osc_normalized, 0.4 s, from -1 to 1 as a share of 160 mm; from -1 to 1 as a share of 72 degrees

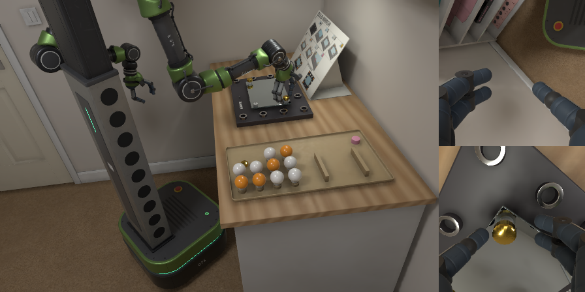R 522 -353 871, 0 0 -100, -100 -5 0, 51, tips 0 -35 145, 12 33 146, -12 33 146. L 164 219 842, 39 0 -92, -92 0 -39, 46, tips 0 32 145, 12 -31 147, -12 -30 147. Base. Camera -439 -1171 1594, 46 65 -61, 75 -65 -12

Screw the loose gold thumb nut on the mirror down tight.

[0.040, 0.009, -0.015, 0.000, 0.002, 0.381, 0.38, 0.000, 0.039, 0.001, 0.000, -0.028, 0.000, 0.000, -0.035, 0.001, -0.002, 0.001, 0.000, 0.000, 0.000, 0.000, 0.27, 0.000, 0.000, 0.000, 0.000, 0.000, 0.000, 0.000, 0.000, 0.000, 0.000, 0.000, 0.000]
